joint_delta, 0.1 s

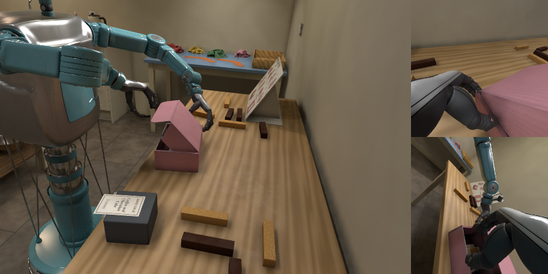R joints 99 21 -109 136 24 -74 79, 378 19 170, 33 2 -94, 63 74 24, 54, tips 13 11 123, 22 80 127, 4 82 125. L joints 83 40 -100 79 105 -30 36, 567 115 79, -26 -62 -74, -96 14 23, 62, tips 22 -9 125, 21 -85 125, 4 -86 125. Torso joints 323. Base. Camera 722 -946 576, -9 88 -46, 99 13 5

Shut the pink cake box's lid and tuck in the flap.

R518486590479624423562501t501500501i499503500m500501500 L497499492504489510506485t494494500i500504500m500501500 B500500500
